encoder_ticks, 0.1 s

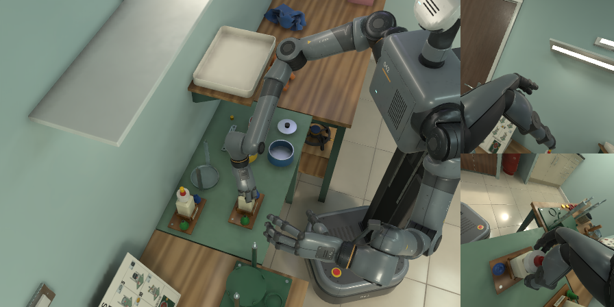R joints 62 31 -86 73 94 -47 -49, 555 -38 159, 2 -22 -98, -8 97 -22, 58, tips 17 9 124, 27 84 125, 6 84 125, -13 40 66. L joints 7 25 38 124 86 -72 30, 525 332 608, 32 -89 -31, -91 -20 -36, 96, tips 17 13 122, 29 -106 124, 6 -107 125, -18 -107 121. Torso joints 863. Base. Camera 733 793 1564, -9 -58 -81, -98 19 -3
2753,2405,1074,2881,3113,1512,1495,58,17,9,124,27,84,125,6,84,125,-13,40,66,2129,2327,2478,3461,3022,1231,2385,96,17,13,122,29,-106,124,6,-107,125,-18,-107,121,863,0,0,2048

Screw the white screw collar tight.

2757,2349,1112,2790,3178,1391,1213,58,17,10,124,27,83,125,6,84,125,-13,40,67,2129,2327,2478,3461,3022,1231,2385,96,17,13,122,29,-106,124,6,-107,125,-18,-107,121,863,0,0,2048
